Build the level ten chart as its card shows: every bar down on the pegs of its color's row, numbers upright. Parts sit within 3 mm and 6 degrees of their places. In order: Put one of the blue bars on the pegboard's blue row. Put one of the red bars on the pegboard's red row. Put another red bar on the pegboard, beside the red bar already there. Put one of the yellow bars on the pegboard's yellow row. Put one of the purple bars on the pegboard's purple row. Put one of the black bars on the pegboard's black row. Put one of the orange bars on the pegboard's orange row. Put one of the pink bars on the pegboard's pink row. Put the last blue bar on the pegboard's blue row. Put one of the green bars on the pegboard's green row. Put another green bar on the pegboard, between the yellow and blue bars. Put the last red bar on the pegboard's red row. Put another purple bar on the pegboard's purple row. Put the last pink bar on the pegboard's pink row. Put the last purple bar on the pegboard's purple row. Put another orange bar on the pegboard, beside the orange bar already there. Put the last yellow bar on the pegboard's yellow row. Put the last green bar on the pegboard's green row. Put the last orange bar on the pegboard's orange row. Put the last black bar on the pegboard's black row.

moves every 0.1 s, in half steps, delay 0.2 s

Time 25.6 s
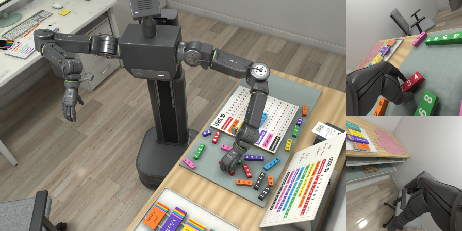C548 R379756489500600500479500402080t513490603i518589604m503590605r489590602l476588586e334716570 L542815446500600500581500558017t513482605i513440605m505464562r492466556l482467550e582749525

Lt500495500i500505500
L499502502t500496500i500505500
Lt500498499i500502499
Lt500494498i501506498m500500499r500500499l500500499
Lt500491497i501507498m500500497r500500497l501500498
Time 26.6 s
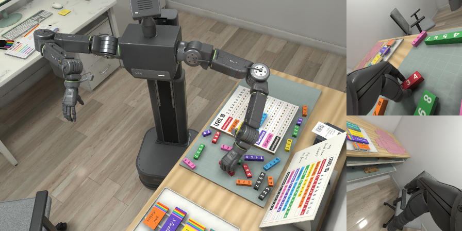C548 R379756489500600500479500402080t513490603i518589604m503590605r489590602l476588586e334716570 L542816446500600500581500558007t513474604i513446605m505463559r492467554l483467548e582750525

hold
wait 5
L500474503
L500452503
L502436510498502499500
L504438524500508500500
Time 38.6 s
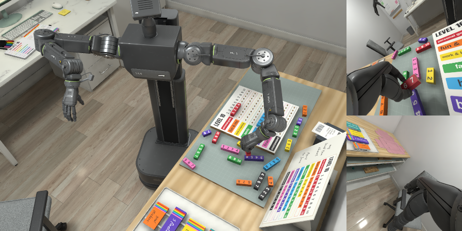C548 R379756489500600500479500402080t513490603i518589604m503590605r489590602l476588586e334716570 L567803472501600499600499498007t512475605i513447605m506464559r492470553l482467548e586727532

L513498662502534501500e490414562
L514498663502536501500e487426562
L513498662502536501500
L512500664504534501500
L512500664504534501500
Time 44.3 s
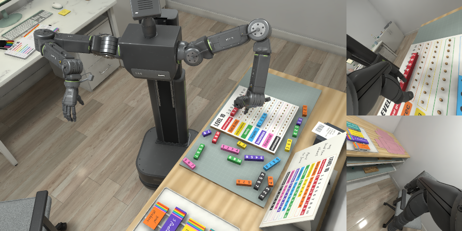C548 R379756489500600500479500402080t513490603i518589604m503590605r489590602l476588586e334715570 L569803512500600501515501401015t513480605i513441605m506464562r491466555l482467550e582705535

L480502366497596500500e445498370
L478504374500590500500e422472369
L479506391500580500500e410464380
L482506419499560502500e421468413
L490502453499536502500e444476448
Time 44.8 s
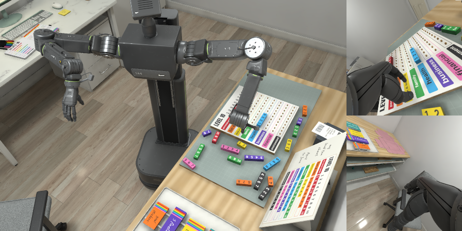C548 R379757489500600500479500402080t513490603i518589604m503590605r489590602l476588586e334715570 L565803483501600501449501414015t513480605i513441605m506464562r491466555l482467550e570705508

L497500479499518502500e469486474
Le485492490
hold
hold
hold
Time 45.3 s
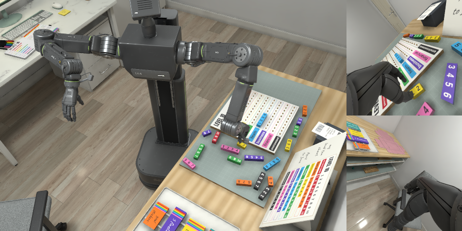C548 R378756489500600500479500402080t513490603i518589604m503590605r489590602l476588586e334716570 L564804477500600501435501424015t513480605i513441605m506464562r491466555l482467550e562702501

L503518500i500501500
L504538498
L504550498
L501548498497502500500
L502536501
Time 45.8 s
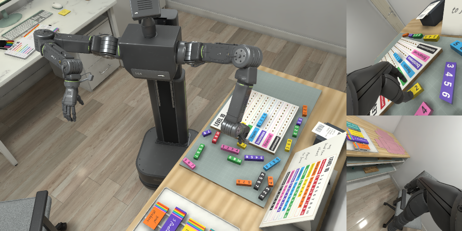C548 R378756489500600500479500402080t513490603i518589604m503590605r489590602l476588586e334716570 L564809476500600501435501424015t513480605i513441605m506464562r491466555l482467550e562705499

L500526503
hold
hold
hold
hold
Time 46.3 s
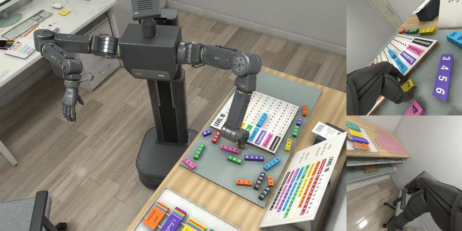C548 R378756489500600500479500402080t513490603i518589604m503590605r489590602l476588586e334716570 L564815476500600499435500424015t513480605i513441605m506464562r491466555l482467550e561709497

L500500500t500494500i500505500
L500502500
Li500505500
L500502503t500497499i500503499
L500502503t500493498i501507498m500500499r500500498l500500499
Lt500492497i501509497m500500497l501500498
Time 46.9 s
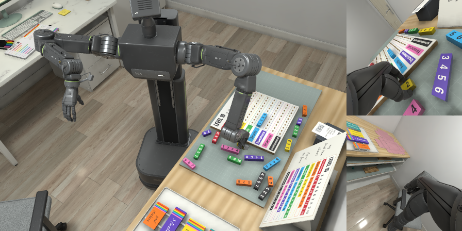C548 R378756489500600500479500402080t513490603i518589604m503590605r489590602l476588586e334716570 L564815476500600499435500424008t513475605i513445606m506464562r491466555l482467550e561709496

Li501508498r500500497
Lm500500497l501500498
Lm500500497r500500498l500500498
Lr500502499
hold
hold
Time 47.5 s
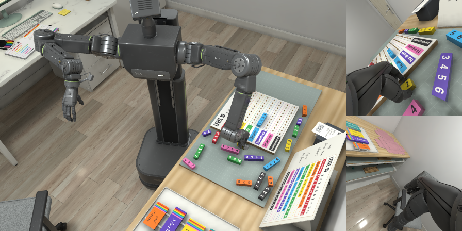C548 R378756489500600500479500402080t513490603i518589604m503590605r489590602l476588586e334716570 L564815476500600499435500424007t513475604i513446605m506463557r492468552l482467547e561709496

Lr500501500
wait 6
L500476503
L500454503500498500500
L500436506502494501500e498452522
L503438515502486501500e490450518
L509454533500464500500e501462524
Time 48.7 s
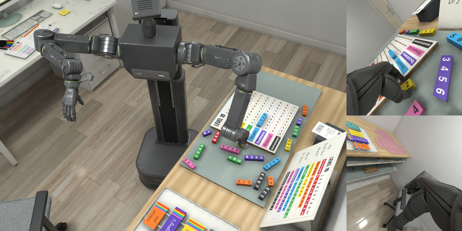C548 R378757489500600500479500402080t513490603i518589604m503590605r489590602l476588586e334716570 L564811476500600499435499424007t512475604i513446605m506464557r492469552l482467546e562705499

L515474554501440498500e517480533
L519490571501418498500e521486534
L523496579502406501500e529490540
L524498583500402500500e536492551
L523500585500400500500e541496560
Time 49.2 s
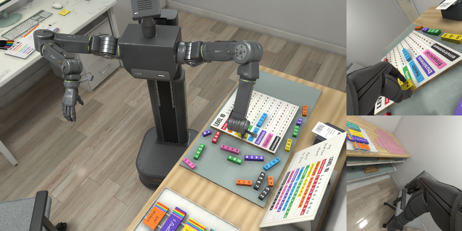C548 R378756489500600500479500402080t513490603i518589604m503590605r489590602l476588586e334716570 L567803485500600499468499405007t512475604i513446605m506464557r492469552l482467546e565698506

L522500586502400501500e540496565
L522500586502402501500e533492564
L522502586502402501500
L522506583502406501500
L518510572502416501500
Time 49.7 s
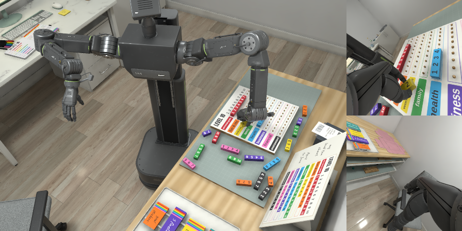C548 R379756489500600500479500402080t513490603i518589604m503590605r489590602l476588586e334716570 L572803505500600499548499412007t512475604i513446605m506464557r492469552l482467546e573696520

L515510560501432498500
L509508539501456498500
L505504522501476498500
hold
hold
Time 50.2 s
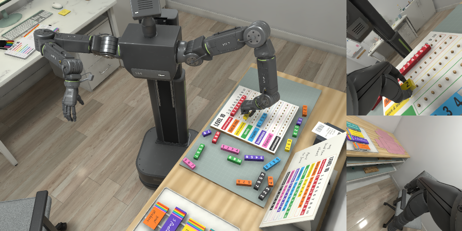C548 R379756489500600500479500402080t513490603i518589604m503590605r489590602l476588586e334715570 L575805517500600500582500443007t512475604i513446605m506464557r492469552l482467546e576696529

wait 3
L500498503
hold
L500500503
L500504503
L500510503
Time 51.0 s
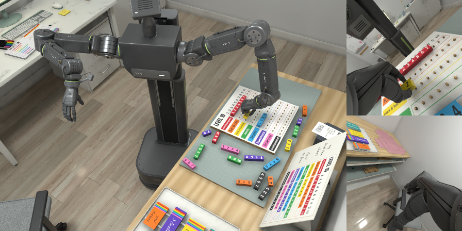C548 R379756489500600500479500402080t513490603i518589604m503590605r489590602l476588586e334715570 L575805517500600500583500445007t512475604i513446605m506464557r492469552l482467546e576696529

L500512503
L500512503
L499512502
L499514502
L499514502
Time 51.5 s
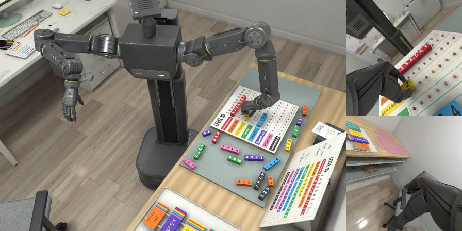C548 R379756489500600500479500402080t513490603i518589604m503590605r489590602l476588586e334715570 L576808517500600500583500445007t512475604i513446605m506464557r492469552l482467546e577698528

L499514502
L499512502
L500508503
L500504503
hold
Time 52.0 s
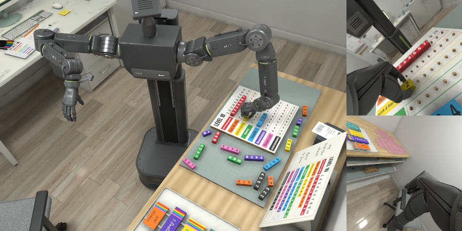C548 R379756489500600500479500402080t513490603i518589604m503590605r489590602l476588586e334715570 L575811517500600500583500445007t512475604i513446605m506464557r492469552l482467546e578700528

hold
Lt500496499i500504499
Lt500499500i500501500
L499498502t500501500i500499500
Lt500501500i500498500
Lt500502500i500498500
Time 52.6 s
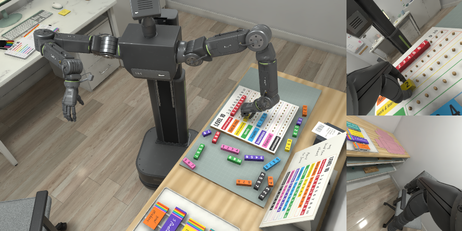C548 R379756489500600500479500402080t513490603i518589604m503590605r489590602l476588586e334715570 L575811517500600500583500445009t512477604i513445605m506464557r492469552l482467546e578700528

Lt500502500i500497500
Lt500502500
Li500498500m500500502r500499501l500500501
Lt501502500m500500504
Li500499500m500500504l500500503
Lm500500503r500499501l500500501
L500496503l500500501
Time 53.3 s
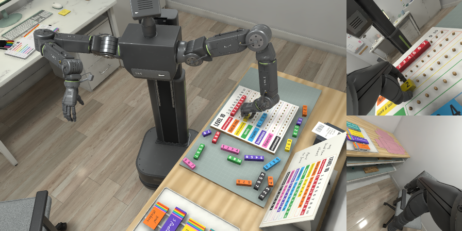C548 R379756489500600500479500402080t513490603i518589604m503590605r489590602l476588586e334715570 L575811517500600500583500445014t512479604i513442605m506464559r492468553l482467547e578700528

L500494503m499500502r500499501l500500501
L499490502
L499486502r500499501
L499474502l501500501
L496466502499502502500r500499501
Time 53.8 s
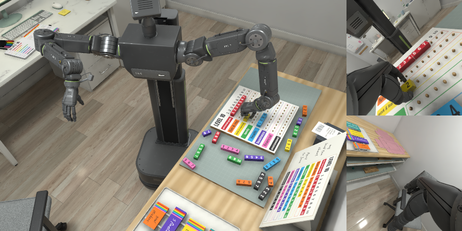C548 R379756489500600500479500402080t513490603i518589604m503590605r489590602l476588586e334715570 L575810517500600500583500445015t513480604i513441605m505464562r492467554l482467549e577699528

L490464499499504502500
L474470494500508500500
L443482481500518500500
L412492468500528500500
L388498459500536500500
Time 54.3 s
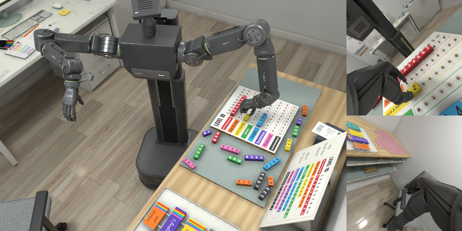C548 R379756489500600500479500402080t513490603i518589604m503590605r489590602l476588586e334715570 L573804516500600500582500442015t513480604i513441605m505464562r492466555l482467550e574693528

L377498454500538500500
L372498453500538500500e467504431
L371498455500538503500e461508423
L371500455500540503500
L378502455499538502500
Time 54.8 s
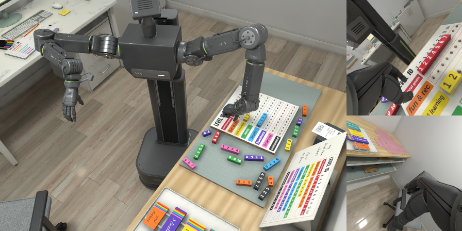C548 R378756489500600500479500402080t513490603i518589604m503590605r489590602l476588586e334715570 L548803507501600500563499423015t513480604i513441605m505464562r492466555l482467550e567693515

L393504463497532503500
L418504473497524503500e467522449
L449502483499514504500e491522474
L476502491e503518490
L493500496499502502500e507512498
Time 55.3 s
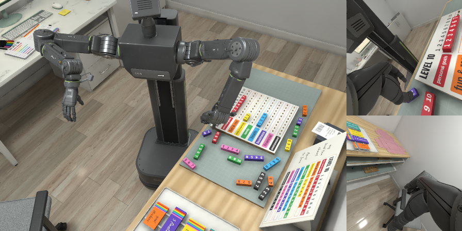C548 R378757489500600500479500402080t513490603i518589604m503590605r489590602l476588586e334716570 L525804499501600500542500409015t513480604i513441605m505464562r492466555l482467550e558696500

Le504506501
hold
hold
hold
hold
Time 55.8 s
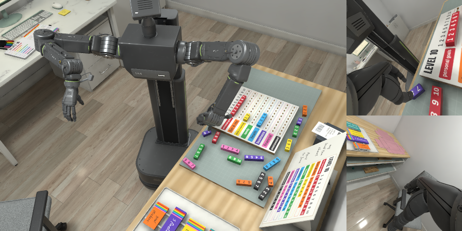C548 R378757489500600500479500402080t513490603i518589604m503590605r489590602l476588586e334716570 L523804498500600500540500409015t513480604i513441605m505464562r492466555l482467550e559698500

hold
L502520501t500502501i500498500
L500540500
L500552500t500502500i500499500
L500550500
L500540503
L500528503
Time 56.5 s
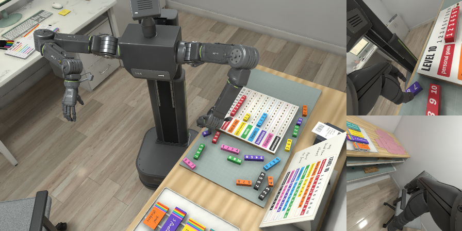C548 R378756489500600500479500402080t513490603i518589604m503590605r489590602l476588586e334716570 L523810497500600500540500409018t513482605i513439605m505464563r492466555l482467550e558703496

L500514503
hold
hold
hold
L500500503t500495500i500505500
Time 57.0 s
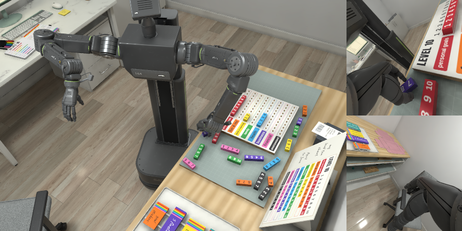C548 R378756489500600500479500402080t513490603i518589604m503590605r489590602l476588586e334716570 L523815497500600500540500409018t513482604i513439605m505464563r492466555l482467550e557706494

L500502503
Li500505500
L502504501t500496500i500505500
Lt500497500i500505500
Lt500497500
Lt500499500i500503499
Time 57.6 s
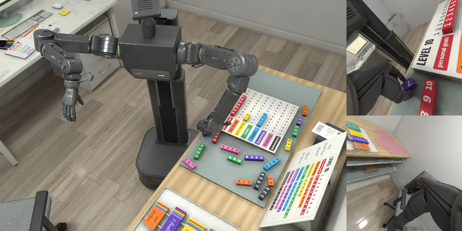C548 R378756489500600500479500402080t513490603i518589604m503590605r489590602l476588586e334716570 L523816497500600500540500409009t513477604i513446606m505464563r492466555l482467550e557707494

Lt500495499i501507498m500500498r500500499l500500499
Lt500493498i501509497m501500497r500500497l500500498
Lt500492498r500502500
Li501507498r500502500
Lt501492498r500502499
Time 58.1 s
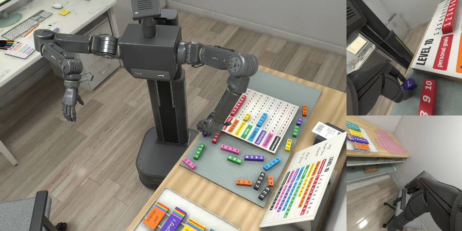C548 R378756489500600500479500402080t513490603i518589604m503590605r489590602l476588586e334716570 L523816497500600500540500409008t513476604i513448605m506464560r492467553l482467549e557707494

Lr500502499
hold
Lt501493498
hold
hold
hold
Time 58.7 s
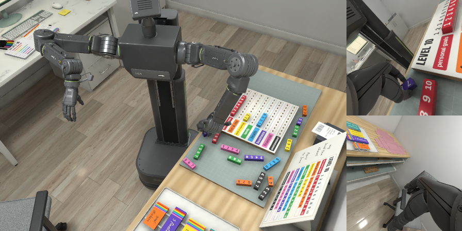C548 R378756489500600500479500402080t513490603i518589604m503590605r489590602l476588586e334716570 L523816497500600500540500409008t513476604i513448605m506464560r492470553l482467548e557707494

hold
L499476502
L500452503
L505436504502496501500
L515438507502486501500
L535452514500460500500
L559470520500434500500
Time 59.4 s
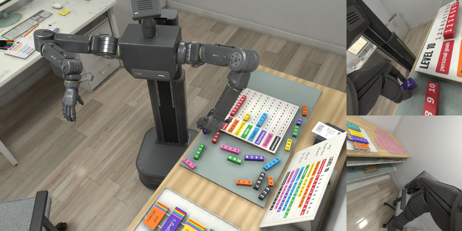C548 R378757489500600500479500402080t513490603i518589604m503590605r489590602l476588586e334716570 L523808497500600500542500409008t513476604i513448605m506464560r492470553l482467548e560700500

L578486529500412500500
L585496532502402501500e556484607
L588500535503398500500
L590500533503396500500
L592500533501396498500
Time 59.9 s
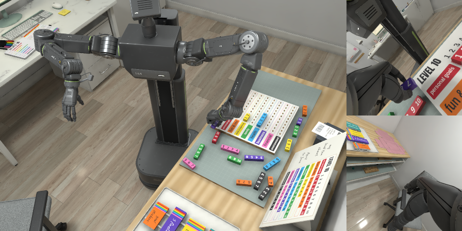C548 R379756489500600500479500402080t513490603i518589604m503590605r489590602l476588586e334716570 L539803503499600499587501451008t513476604i513448605m506464560r492470553l482467548e573695522

L592500533501396498500
L594500534501396498500
L591500535501396498500
L591500535501396498500
L591500535501394498500
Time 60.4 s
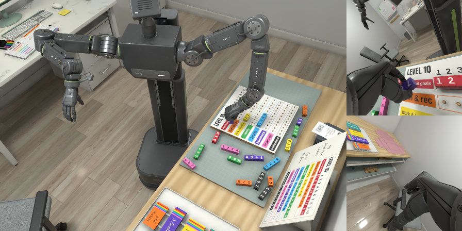C548 R379756489500600500479500402080t513490603i518589604m503590605r489590602l476588586e334716570 L557803509499600500598501521008t513476604i513448605m506464560r492470553l482467548e577693543

L591500535501396498500
L590500533501396498500
L590500533500396500500
L590500533498396499500
L591498535500396497500
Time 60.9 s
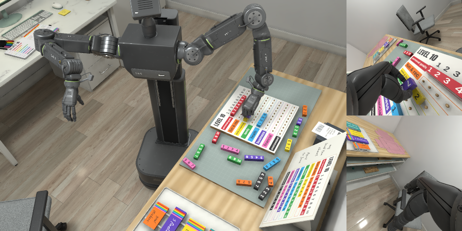C548 R379756489500600500479500402080t513490603i518589604m503590605r489590602l476588586e334716570 L577803515499600500553500585008t513476604i513448605m506464560r492470553l482467548e577693562

L590498533501396498500
L591498532501396498500
L591498532501396498500
L588502532501396498500e471598627
L585506532500398500500e478602601
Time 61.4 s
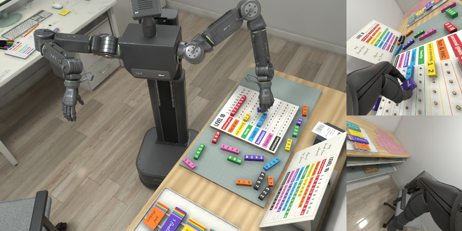C548 R379756489500600500479500402080t513490603i518589604m503590605r489590602l476588586e334716570 L597804522499600500477500597008t513476604i513448605m506464560r492470553l482467548e573700584

L576508527500410497500e490584559
L566508521500426497500e502552520
L545506512501452496500e507526501
L527502505501472496500e508510494
Le505502494
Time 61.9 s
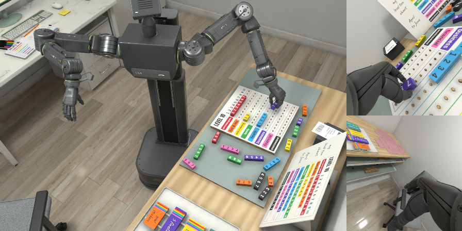C548 R379756489500600500479500402080t513490603i518589604m503590605r489590602l476588586e334716570 L614806529498600500419499559008t513476604i513448605m506464560r492470553l482467548e571715596

hold
hold
hold
hold
hold
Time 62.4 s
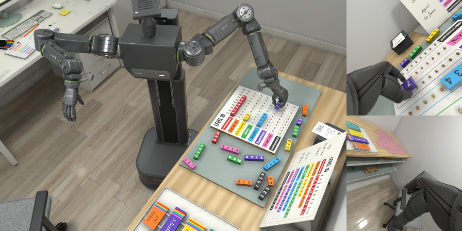C548 R379756489500600500479500402080t513490603i518589604m503590605r489590602l476588586e334716570 L616806529500600500416500555008t513476604i513448605m506464560r492470553l482467548e572715595

hold
hold
L498500499
hold
hold
L500498500
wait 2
L499500502
L499504502
L497508500e504498495
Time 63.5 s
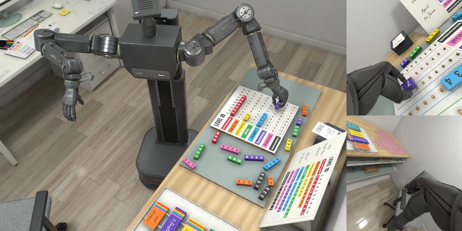C548 R379756489500600500479500402080t513490603i518589604m503590605r489590602l476588586e334716570 L616806529500600500416500555008t513476604i513448605m506464560r492470553l482467548e572716595

L497510500e507496488
L499512502
L500514500
L500514500e508502491
L499514502e509500486
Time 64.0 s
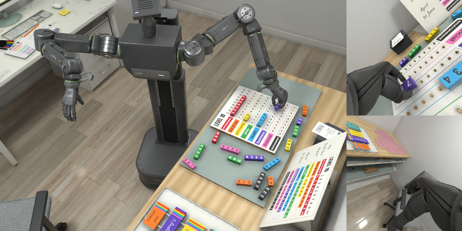C548 R379756489500600500479500402080t513490603i518589604m503590605r489590602l476588586e334715570 L616808529500600500416500555008t513476604i513448605m506464560r492470553l482467548e573716594

L499512502e507498488
L498512499e505504494
L500512500e504510498
Le502510501
hold
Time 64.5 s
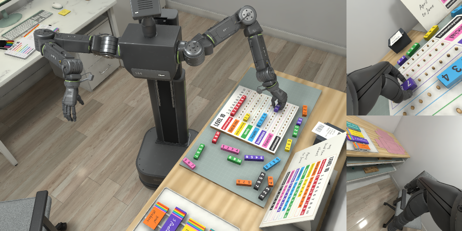C548 R379756489500600500479500402080t513490603i518589604m503590605r489590602l476588586e334715570 L616811529500600500416500555008t513476604i513448605m506464560r492470553l482467548e574716592

hold
Lr500501500
Lt500497499i500503499
L499500502t500501500i500499500r500499500
Lr500499500
Lt500502500i500498500
L500498500t500502500i500498500
Lt500503500i500497500
Li500496500m500500501
Lt500501500m500500502r500499500l500500501
